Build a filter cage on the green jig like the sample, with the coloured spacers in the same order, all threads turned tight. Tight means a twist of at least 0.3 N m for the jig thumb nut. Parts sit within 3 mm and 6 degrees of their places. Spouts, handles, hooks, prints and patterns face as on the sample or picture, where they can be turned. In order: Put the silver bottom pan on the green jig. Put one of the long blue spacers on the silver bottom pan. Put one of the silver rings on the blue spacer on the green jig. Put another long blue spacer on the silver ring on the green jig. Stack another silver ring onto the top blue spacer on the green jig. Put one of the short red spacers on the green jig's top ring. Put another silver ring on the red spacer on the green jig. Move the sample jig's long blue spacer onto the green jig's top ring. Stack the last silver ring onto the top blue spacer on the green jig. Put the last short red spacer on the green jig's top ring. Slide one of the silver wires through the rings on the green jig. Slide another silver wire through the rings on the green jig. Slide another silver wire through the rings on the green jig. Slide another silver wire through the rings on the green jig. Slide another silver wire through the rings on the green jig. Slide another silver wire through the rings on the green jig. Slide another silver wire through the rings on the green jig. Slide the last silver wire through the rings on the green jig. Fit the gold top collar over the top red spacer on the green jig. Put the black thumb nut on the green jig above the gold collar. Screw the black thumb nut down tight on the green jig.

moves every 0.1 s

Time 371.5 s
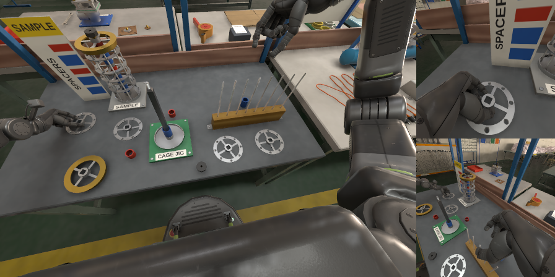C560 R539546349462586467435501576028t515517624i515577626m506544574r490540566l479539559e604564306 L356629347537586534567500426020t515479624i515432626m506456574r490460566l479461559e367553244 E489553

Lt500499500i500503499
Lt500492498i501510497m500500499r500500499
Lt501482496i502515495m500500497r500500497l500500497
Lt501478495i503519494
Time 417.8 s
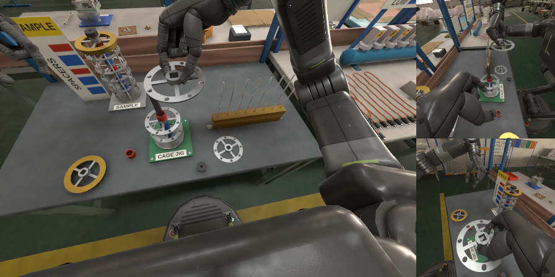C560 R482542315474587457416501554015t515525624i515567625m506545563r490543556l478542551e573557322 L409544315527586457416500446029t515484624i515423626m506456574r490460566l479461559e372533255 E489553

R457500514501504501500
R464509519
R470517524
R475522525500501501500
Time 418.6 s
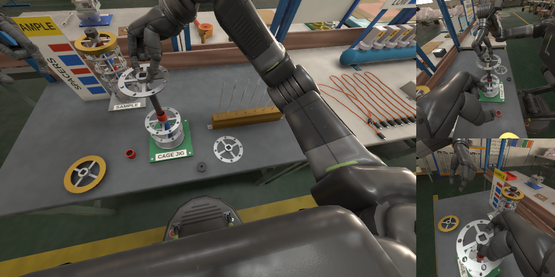C560 R462553329472587459417500556015t515525624i515567625m506545563r490543556l478542551e557560323 L410544315527586457416500446029t515484624i515423626m506456574r490460566l479461559e373533254 E489553

hold
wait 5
R502498499
hold
hold
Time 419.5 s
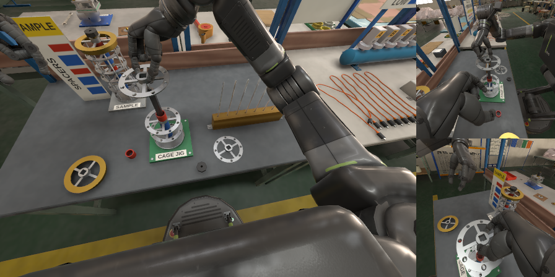C560 R462554329472587459417500556015t515525624i515567625m506545563r490543556l478542551e557560323 L410544315527586457416500446029t515484624i515423626m506456574r490460566l479461559e373533254 E489553

hold
R502501499500500501500
R503505499499500501500
R504510499499500501500
R503513500499500501500
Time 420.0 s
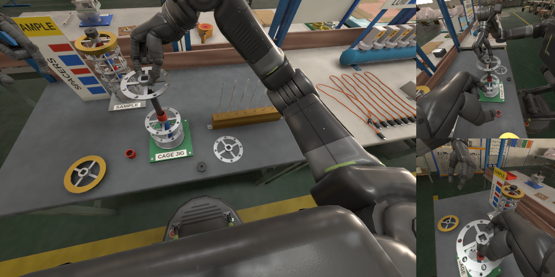C560 R463556329471586458417500556015t515525624i515567625m506545563r490543556l478542551e558562322 L410544315527586457416500446029t515484624i515423626m506456574r490460566l479461559e373533254 E489553

R503514500
R502513500500500501500
R502511499
R501512499
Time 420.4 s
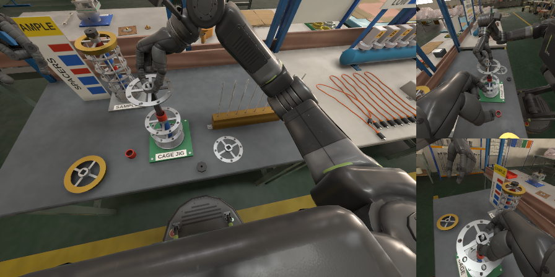C560 R463562329471586458417499556015t515525624i515567625m506545563r490543556l478542551e560567321 L410544315527586457416500446029t515484624i515423626m506456574r490460566l479461559e373533254 E489553

R501521499
R501532499
R502540499
R502543499
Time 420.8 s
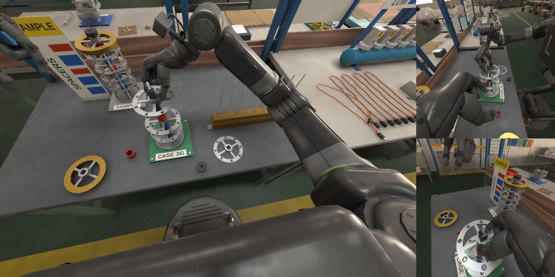C560 R463571329471586458417499556015t515525624i515567625m506545563r490543556l478542551e563574319 L410544315527586458416500446029t515484624i515423626m506456574r490460566l479461559e373533254 E489553

R501537499
R501527499
R501515499
R501507499
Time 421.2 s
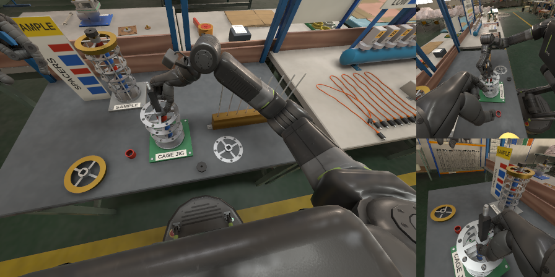C560 R463586329471586458417499556015t515525624i515567625m506545563r490543556l478542551e565581316 L410544315527586458416500446029t515484624i515423626m506456574r490460566l479461559e373533254 E489553

R501502499
hold
hold
Rt502511498i502490498
R502498499t499500500i500499500
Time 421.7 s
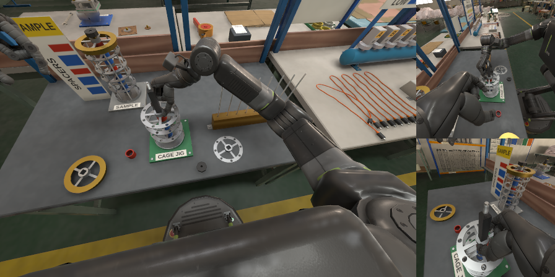C560 R463587329470586458417499556015t515525624i515567625m506545563r490543556l478542551e565582316 L409544315527586458416500446029t515484624i515423626m506456574r490460566l479461559e373533254 E489553

Rt500499500i500501500
R501497499t500498500i500501500
R501497499t500498500i500501500
R501497499t500497500i500502500
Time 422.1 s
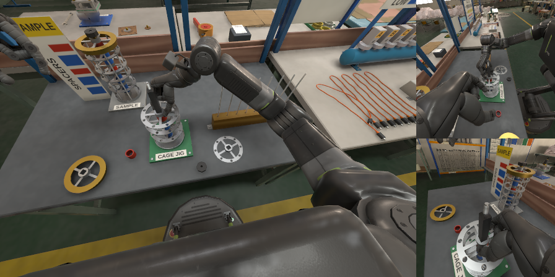C560 R463586329471586458417499556019t515523625i515570626m506545563r490543556l478542551e565581316 L410544315527586457416500446029t515484624i515423626m506456574r490460566l479461559e373533254 E489553

R501497499t500493500i500508500m500499504r500498503l501498503
R502495500t500494500m500499507r501497504l500499503
R504490503t500496500m500499509r500498506l500499503
R506484507i500501500l501498506
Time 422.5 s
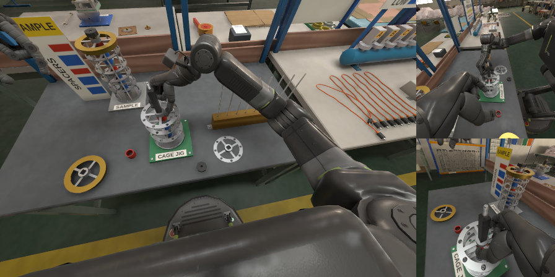C560 R463585330471586458417499556028t515517625i515577626m506543569r490540560l478541554e565581316 L410544315527586457416500446029t515484624i515423626m506456574r490460566l479461559e373533255 E489553

R510478514m500500504
R514474519m500500502r500500502l501499504
R515467518m500500502r500500502l500500502
R512460515r500500502
